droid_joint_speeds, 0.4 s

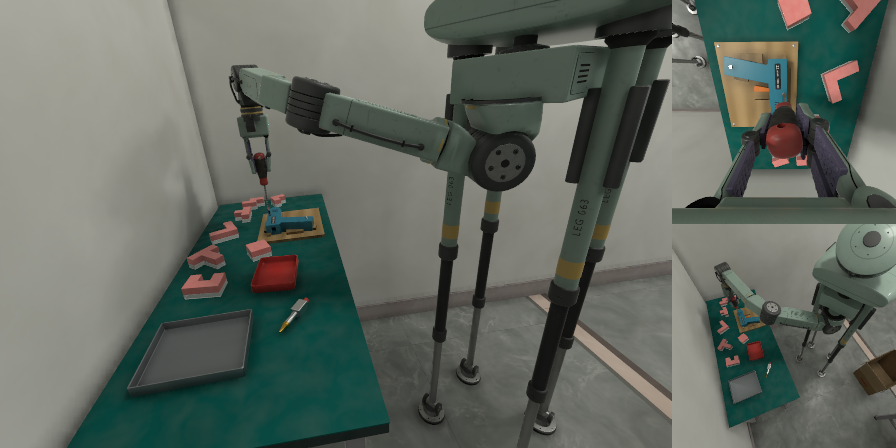R joints 43 109 90 57 74 100 -159, 410 -614 212, 0 -1 -100, 84 -55 0, 31. Torso joints 604. Base. Camera 828 260 414, -57 -72 -41, -76 65 -7

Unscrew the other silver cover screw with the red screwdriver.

[0.01, 0.08, -0.03, -0.05, -0.03, 0.07, 0.03, 0.81, 0.000, 0.000, 0.000, 0.000]
